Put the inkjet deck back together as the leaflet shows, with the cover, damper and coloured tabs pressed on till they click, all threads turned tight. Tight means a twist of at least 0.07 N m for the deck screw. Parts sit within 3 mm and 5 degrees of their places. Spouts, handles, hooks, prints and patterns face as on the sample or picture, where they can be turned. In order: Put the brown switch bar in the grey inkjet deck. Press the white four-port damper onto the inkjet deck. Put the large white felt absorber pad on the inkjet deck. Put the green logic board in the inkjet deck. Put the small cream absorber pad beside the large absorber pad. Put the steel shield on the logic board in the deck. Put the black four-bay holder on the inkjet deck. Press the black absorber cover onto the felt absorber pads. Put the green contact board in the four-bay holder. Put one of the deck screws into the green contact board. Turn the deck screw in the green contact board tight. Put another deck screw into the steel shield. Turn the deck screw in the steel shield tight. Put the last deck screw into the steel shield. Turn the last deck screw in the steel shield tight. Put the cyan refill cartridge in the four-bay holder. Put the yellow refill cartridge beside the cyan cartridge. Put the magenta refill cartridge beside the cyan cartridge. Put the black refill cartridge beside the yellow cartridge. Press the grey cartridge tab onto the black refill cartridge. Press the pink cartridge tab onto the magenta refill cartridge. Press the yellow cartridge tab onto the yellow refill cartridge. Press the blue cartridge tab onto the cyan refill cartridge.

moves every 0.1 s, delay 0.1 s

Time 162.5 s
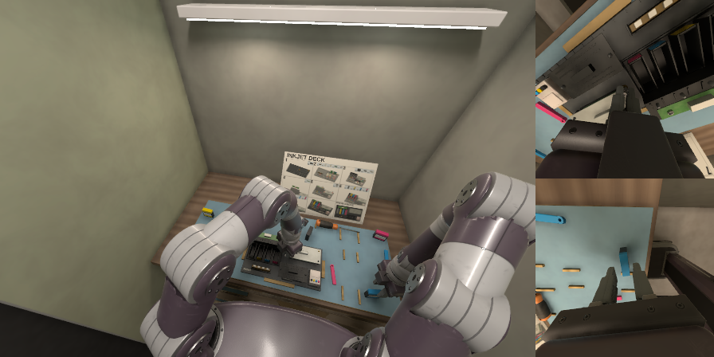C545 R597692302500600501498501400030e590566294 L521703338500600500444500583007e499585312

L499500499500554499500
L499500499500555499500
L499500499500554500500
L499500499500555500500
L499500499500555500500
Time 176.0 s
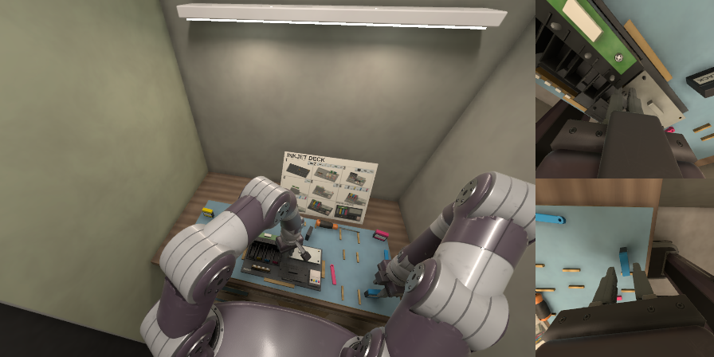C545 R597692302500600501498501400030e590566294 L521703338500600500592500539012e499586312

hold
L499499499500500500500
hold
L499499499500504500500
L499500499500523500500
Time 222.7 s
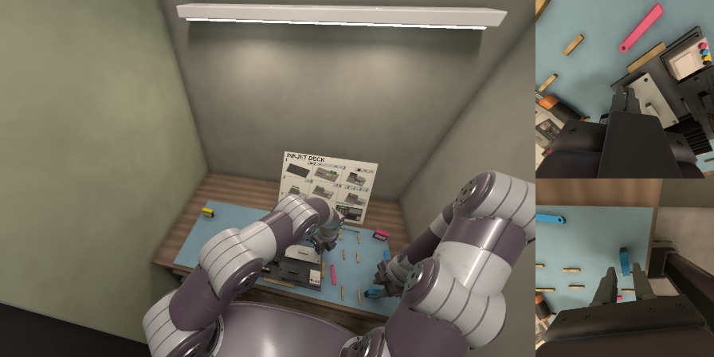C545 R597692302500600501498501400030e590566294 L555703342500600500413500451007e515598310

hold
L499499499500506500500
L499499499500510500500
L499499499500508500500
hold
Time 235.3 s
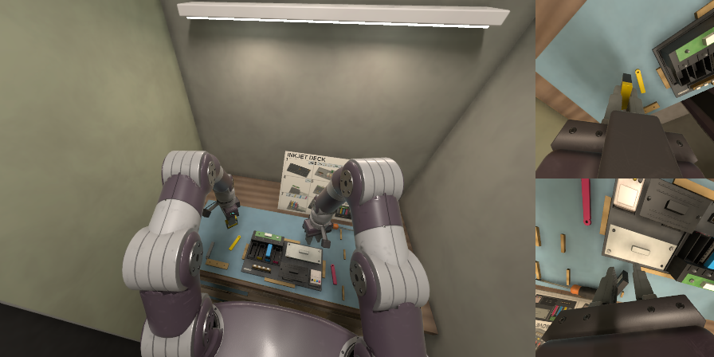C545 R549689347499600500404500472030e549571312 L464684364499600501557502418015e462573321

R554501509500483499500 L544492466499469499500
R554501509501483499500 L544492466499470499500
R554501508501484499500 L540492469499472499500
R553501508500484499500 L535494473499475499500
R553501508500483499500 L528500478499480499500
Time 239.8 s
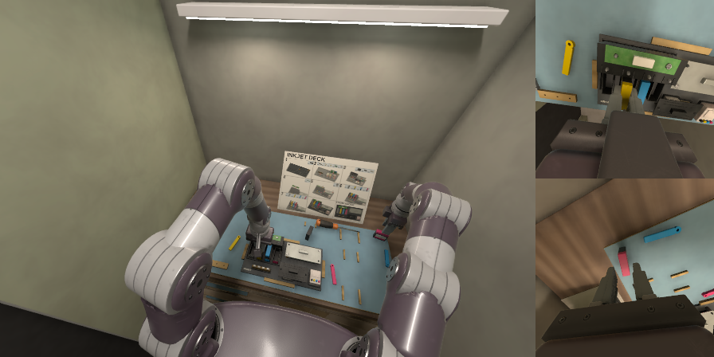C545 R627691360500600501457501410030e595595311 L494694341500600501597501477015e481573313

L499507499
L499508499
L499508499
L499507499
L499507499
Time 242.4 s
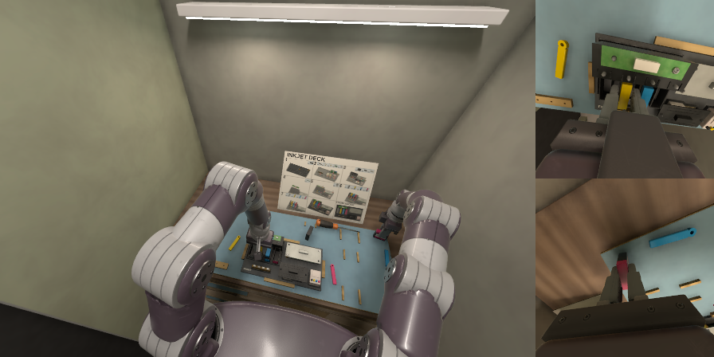C545 R627701360500600500457501410015e596603313 L494699340500600501597500476025e482577315

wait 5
R499500498
hold
hold
R499494498 L499494500
R498486498 L499486500500499499500
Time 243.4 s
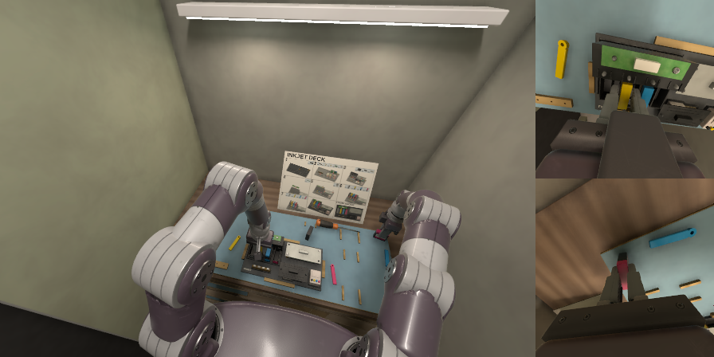C545 R627702360500600501457501410015e596603313 L494699340500600501597500476025e483577315

R493475499500502500500 L496478499500496499500
R485470497500504500500 L493475499500492500503
R473476494500508500500 L488482499500484500500
R460485491500513500500 L484492499500476500500
R451491490500516500500 L482500499499471500500
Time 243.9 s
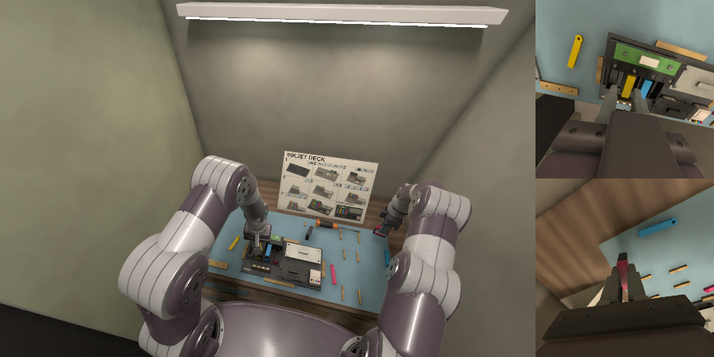C545 R621691359500600501451501413015e592591312 L491689341500600501599500490028e478570311

R446493490500518500500 L480502500499469500500
R445495489499518501500 L479503500500468500500
R445495488499518501500 L480503499501468501500
R445495488500518501500 L480503499500468501500
R445495488500518501500 L480503499500468500500
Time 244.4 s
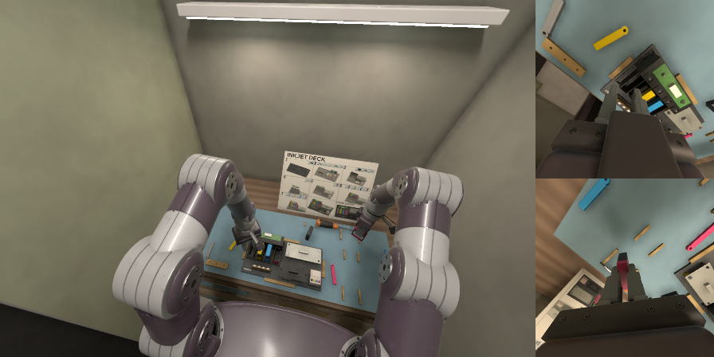C545 R593688353501600501426501433015e577577311 L481690341500600501589499546028e473570312

R445495488500518501500 L480503499500468500500
R444496489500519500500 L480503499500468500500
R444496489500519501500 L479503499500468501500
R445495489500518501500 L480503499500468501500
R445495488499518501500 L481503499501468500500
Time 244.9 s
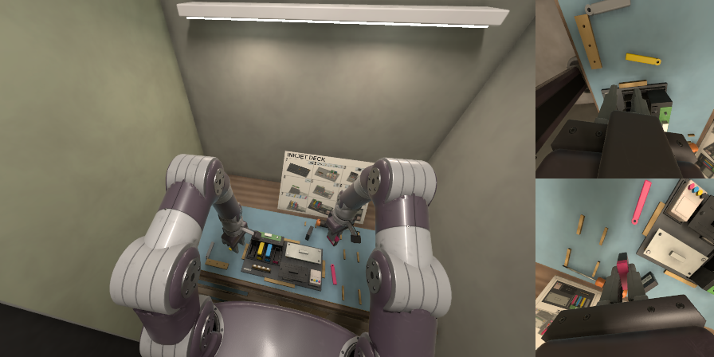C545 R564686348501600501408501462015e560569310 L470692341500600500546500589028e467571314

R445496488499518501500 L480503499501467500500
R444495488500518501500 L480503499500467501500
R445495489500518501500 L481503499500468501500
R445495489500519501500 L480503499500468501500
R447496489500518501500 L480503499500468500500
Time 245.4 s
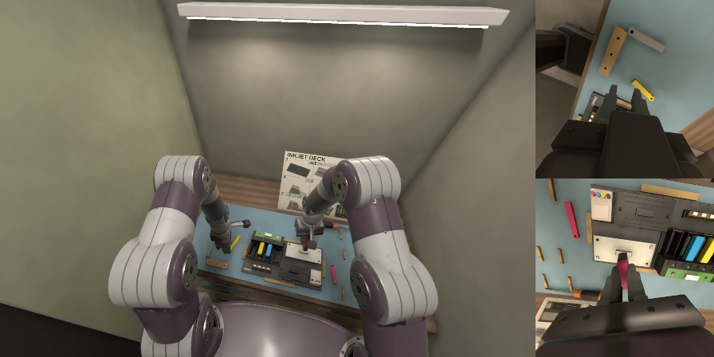C545 R535683342501600501400501495015e541566306 L460695341500600501486500599028e460572315

R453497490500516501500 L481502499500468500500
R461499491500513501500 L481502499500468501500
R473503494500509501500e488502498 L481503499500468501500e488505498
R485506497500505501500e489506502 L482503499500468501500
R493505498e494505503 L482502499500468501500
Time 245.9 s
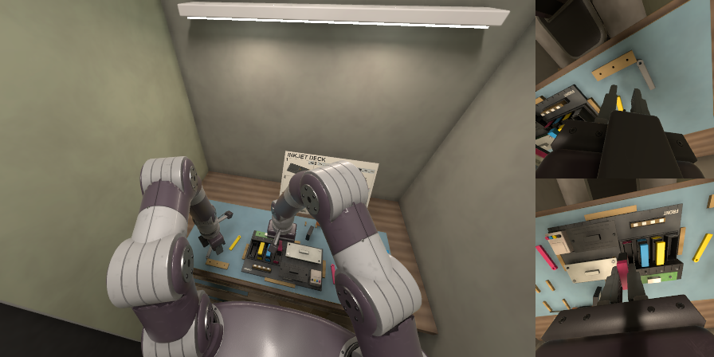C545 R512683337500600501402500521015e528567303 L449697341500600500432500573028e453574316

R498503499e497503502 L482503499500469501500
Re499502501 L483503498500472500500
L486501499501476500500
L490500499501483501500
L495500498500490501500
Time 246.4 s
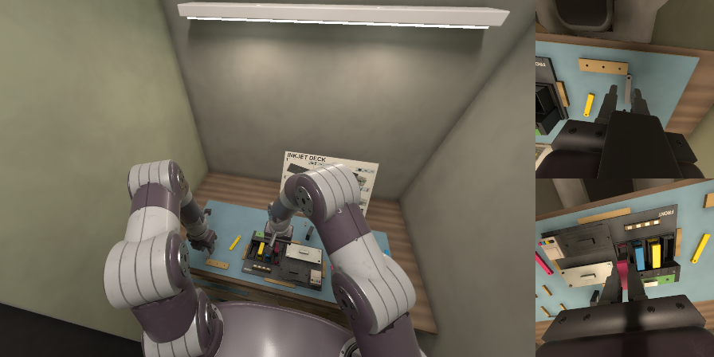C545 R510685337500600500403500523015e527569303 L439699341501600501404500527028e446576316

L498500499500495501500
L500499499
hold
hold
hold
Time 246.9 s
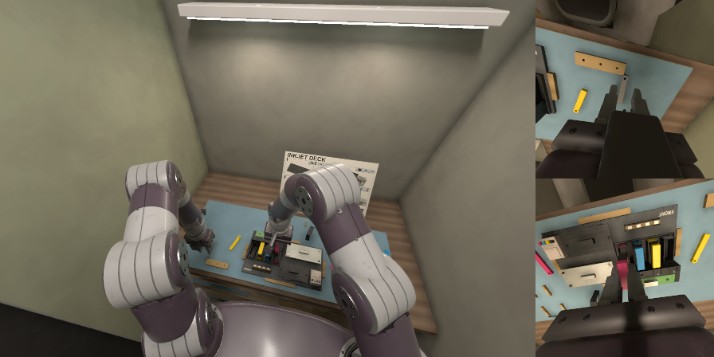C545 R510685337500600500403500523015e526569304 L438699341500600501401499517028e445577316

hold
R502499499 L502499499
hold
R502499498 L502499499
hold
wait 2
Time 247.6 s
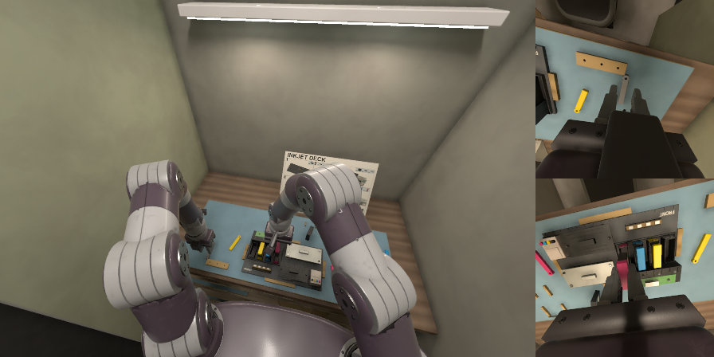C545 R511685337500600500403500523015e527568304 L438699341500600501402499517028e446577316

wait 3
R501500499
R501502499
R500504499
R500505499
R501505499
R501504499
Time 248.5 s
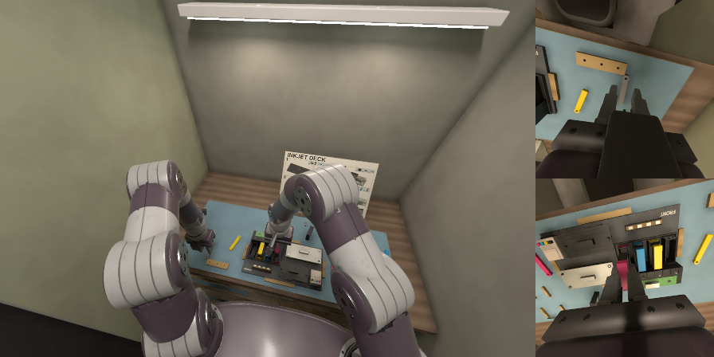C545 R510687337500600500403500523015e526570304 L438699341500600501402499517028e446577316

R501504499
R500504499
R500504499
R501505498
R501505498
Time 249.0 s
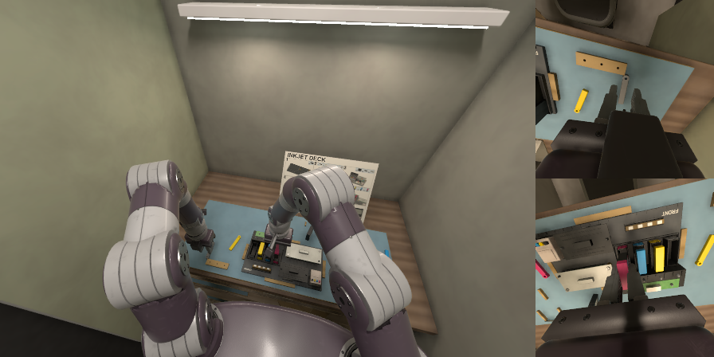C545 R510690337500600500403500523015e526572306 L438699341500600501402499517028e446577316

R501504499
R501504499
R501505499
R500505499
R500504499
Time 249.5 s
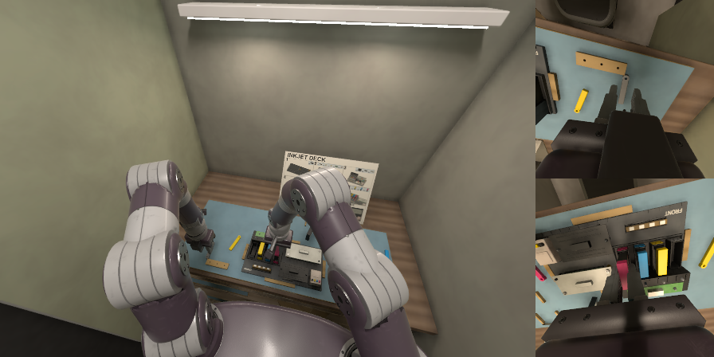C545 R511693337500600500403500523015e525574307 L438699341500600501402499517028e446577316

R501505499
R501506499
R501506499
R501505499
R501505499
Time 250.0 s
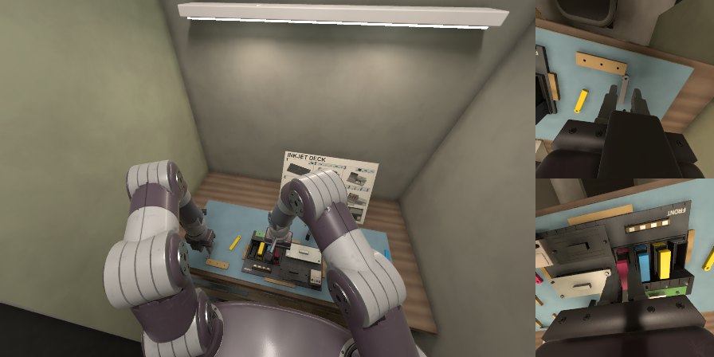C545 R510696337500600500403500523015e524576308 L438699341500600501402499517028e446577316

R501506499
R501506499
R501506499
R501506499
R501506499
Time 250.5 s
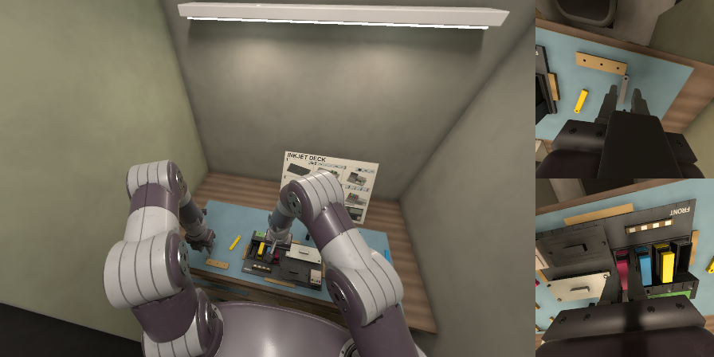C545 R510698337500600500403500523015e524578309 L438699341500600501402499517028e446577316

R501506499
R501508499 L501499499
R501509499
hold
hold
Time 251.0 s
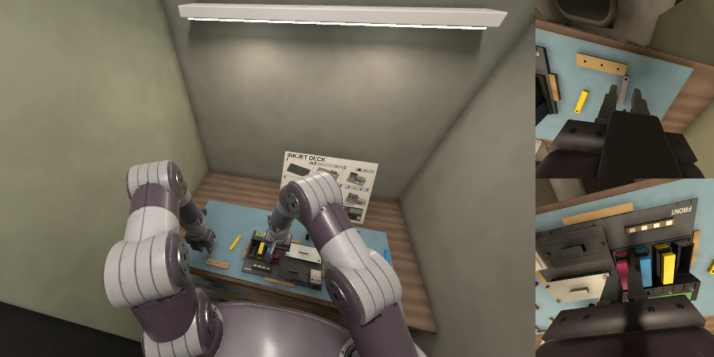C545 R510699338500600501403500523015e524579311 L438699341500600501402499517028e446577317

R501505499
R501501499500500500510
R501500499
hold
hold
R501497498
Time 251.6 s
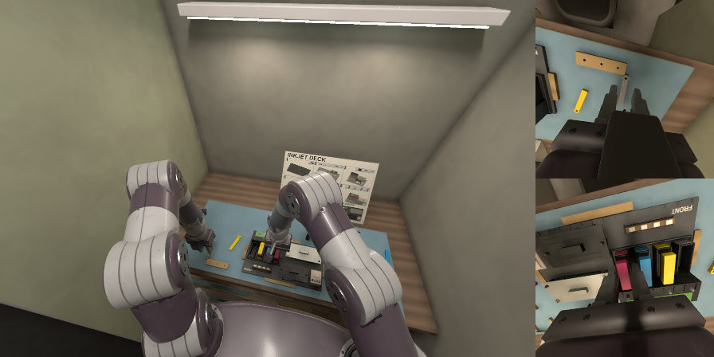C545 R510699337500600501403500523025e523579309 L438699341500600501402499517028e446576315

R501493498
R501487499
R503479501500501501500
R507474504500502500505
R517481510500504500500
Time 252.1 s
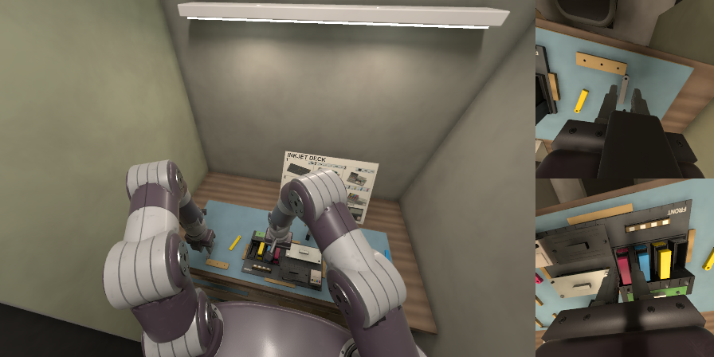C545 R511694337500600501403500523025e525575307 L438699341500600501402499517028e446576316

R528492517500507500500
R537500524500509500500
R543502528500510500500
R546503530500510500500
R546503529500511500500
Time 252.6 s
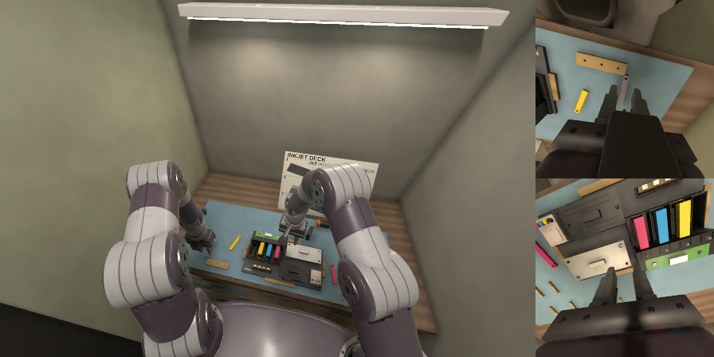C545 R526690348499600501407499536030e537574311 L438699341500600501402499517028e446576316

R540502526501510499500
R534502522501508499500
R525502515501505499500
R516501509501503499500
R508499504
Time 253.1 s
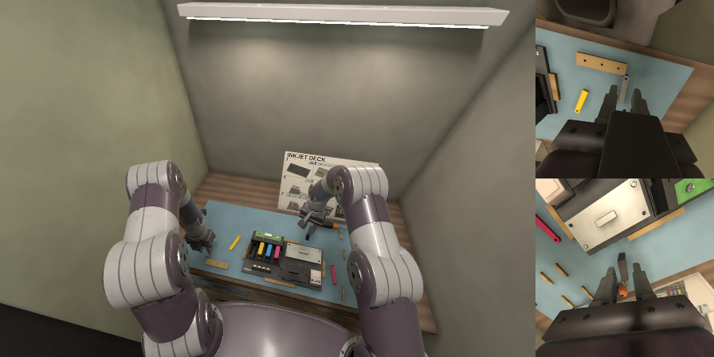C545 R546691361500600500413499550030e549580317 L438699340500600501402499517028e445576316

R503499501500501500500
hold
hold
hold
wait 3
R501504499
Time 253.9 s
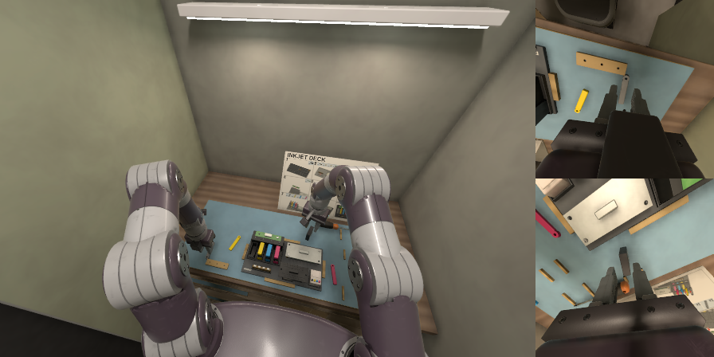C545 R548691363500600501414500552030e550580317 L438699340500600501402499517028e445576316

R501510499
R500518500
R500522500
R500519499
R500512498
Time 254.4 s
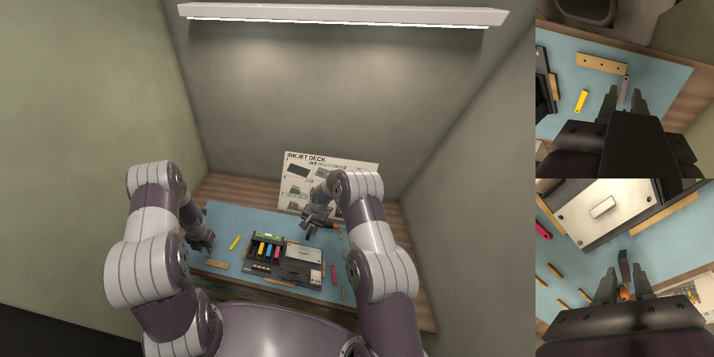C545 R548698363500600500414500552030e550586320 L438699341500600501402499517028e445576316

R500505498
hold
hold
R501499499500500500470
hold
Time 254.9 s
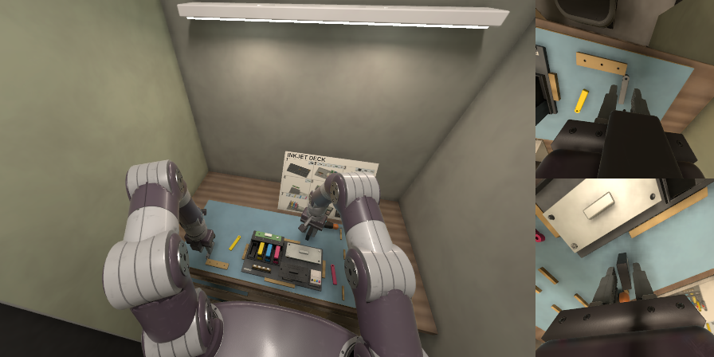C545 R548702363500600501414500552030e550588321 L438699340500600501402499517028e445576316

hold
hold
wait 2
R501493499
R501485499
R500473499
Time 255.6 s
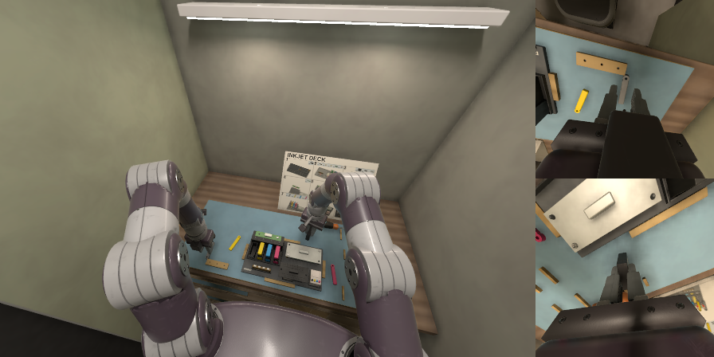C545 R548701363500600501414500551015e550588321 L438699340500600501402499517028e445576315

R500463499
R499458498
R495459497500499500500
R485471494500498500500
R474484490500496500500
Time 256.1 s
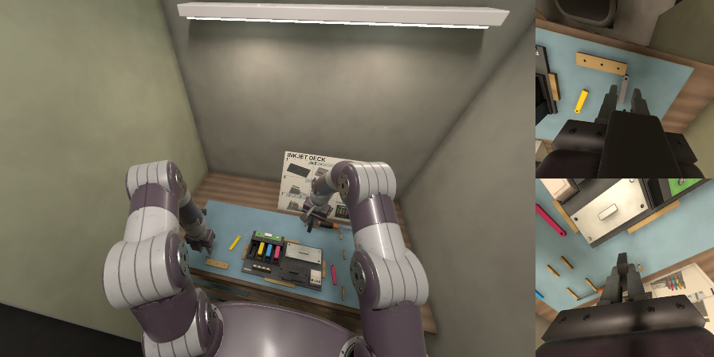C545 R547683362500600501414499551015e549575314 L438699340500600501402499517028e445576316

R461493487500494500500
R452497484499493500500
R449499483499493501500
R448499482500493501500
R450499482500493501500
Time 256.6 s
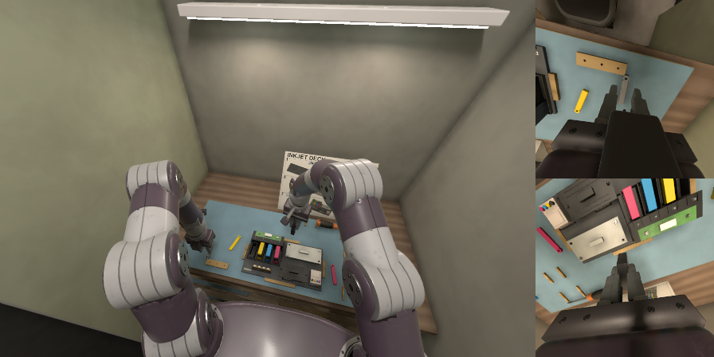C545 R525679356500600501409500542015e537570309 L438699341499600501402499517028e446576316

R449500482500492501500
R449500482500492501500
R450500482500493501500
R455501485500494501500
R463505487500495501500
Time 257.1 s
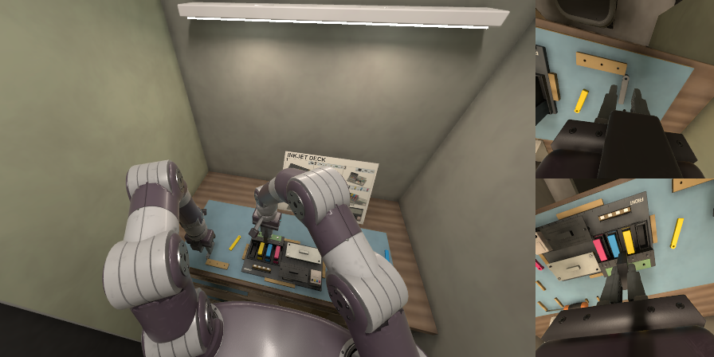C545 R497679347500600501404500529015e522571304 L438699341499600501402499517028e446576316

R477515491500496501500
R489523495
R496522498
R499515499
R501508499
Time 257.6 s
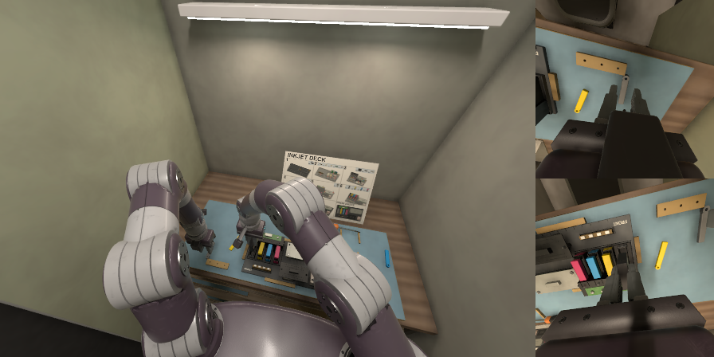C545 R486687343499600501403499523015e514579304 L438699341500600501402499517028e446576316

R501504499
hold
hold
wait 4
R501500498
R502502498500499500500
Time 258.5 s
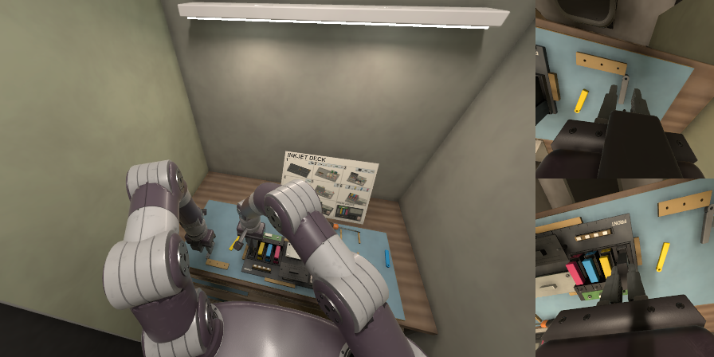C545 R486690343499600501403499523015e513580305 L438699341500600501402499517028e446576316

R502503498
R502504498
R501504498
R501505498
R501505499
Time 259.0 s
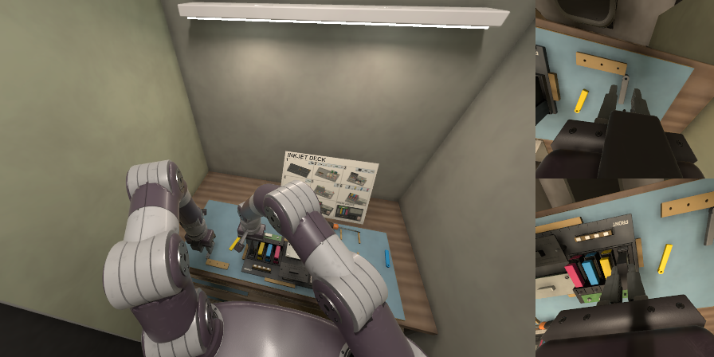C545 R486692343499600501403499523015e513582305 L438699341500600501402499517028e446576316

R501504499
R501505499
R501506499
R501506499
R501505499
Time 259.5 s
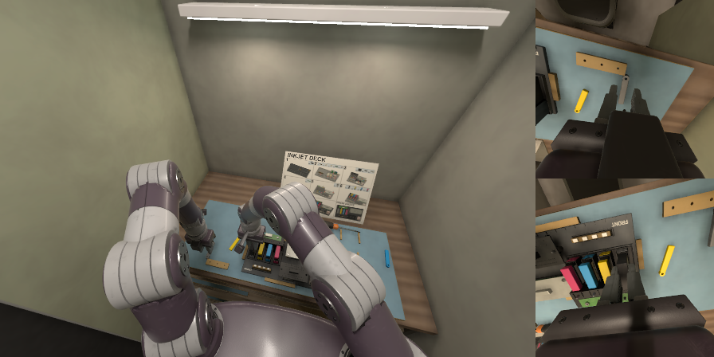C545 R486695343499600501403499523015e512584306 L438699341500600501402499517028e446576316

R501505498
R501506498
R501506499
R501506499
R501506499
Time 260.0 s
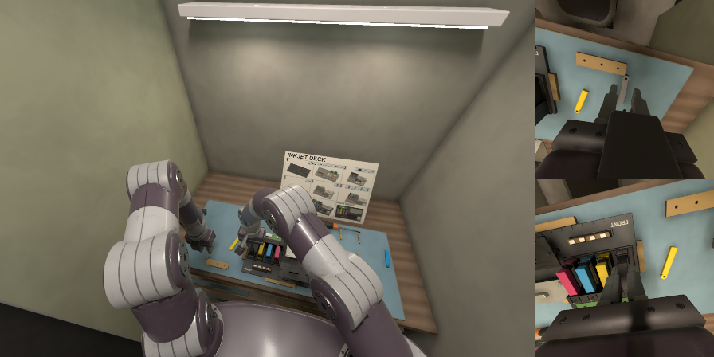C545 R486698343499600501403499523015e512586307 L438699341500600501402499517028e446576316

R501506499
R501506498
R501507498
R501508498
hold
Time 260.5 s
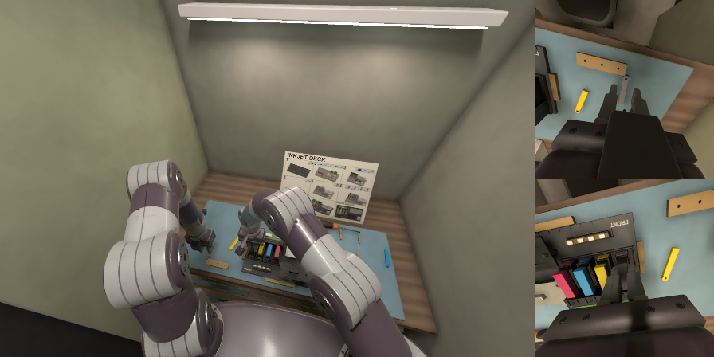C545 R486699343499600500403499523015e511587308 L438699341499600501402499517028e446577316

hold
R501504498 L500504500
R501501498500500500510 L500510500
R501500498 L500517500
L501520500
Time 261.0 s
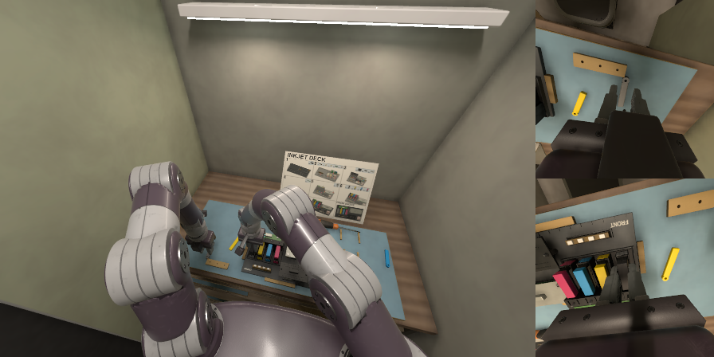C545 R486699343500600500403500523025e511587307 L438702341500600501402500517028e445578317

L501517499
L501511499
L501505499
hold
hold
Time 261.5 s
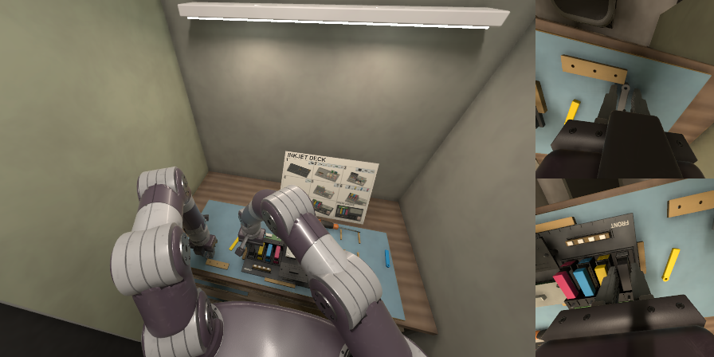C545 R486699342499600500403499523025e511587307 L438709341500600501402499517028e444585321

L501499498500500499472
hold
L500499499500500500500
hold
hold
